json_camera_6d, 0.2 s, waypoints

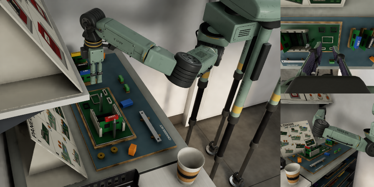R -183 -69 1272, -7 76 64, -40 -61 68, 32. Base. Camera 932, 8 -76 -64
{"arm": {"position": [-0.183, -0.069, 1.272], "rotation": [-0.912, 0.212, -0.352, -0.404, -0.611, 0.681], "gripper": 0.032}, "base": [0.000, 0.000, 0.000]}

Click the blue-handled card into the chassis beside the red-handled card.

{"arm": {"position": [-0.207, -0.100, 1.315], "rotation": [-0.911, 0.210, -0.354, -0.405, -0.614, 0.678], "gripper": 0.032}, "base": [0.000, 0.000, 0.000]}
